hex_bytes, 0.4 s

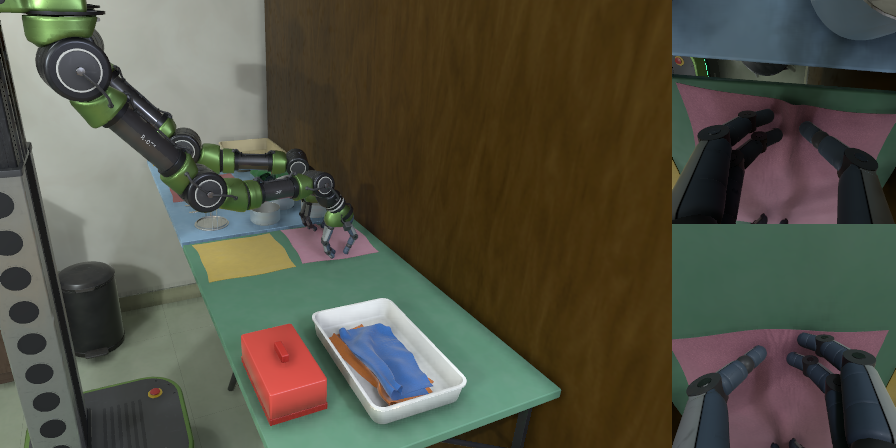R 25 706 1409, -1 100 0, -92 -1 -40, 27, tips 0 -28 145, 12 23 147, -12 9 147. L -48 705 1599, -1 100 0, 92 1 40, 22, tips 0 26 146, 12 -19 147, -12 -8 147. Base. Camera 1523, 1 40 92, 100 -3 0

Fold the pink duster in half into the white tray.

800800800800800800ED28008A97CD8007867DC8007A17CA801806804800800800DFB8007E17F380080F7F680083B7F8800800800
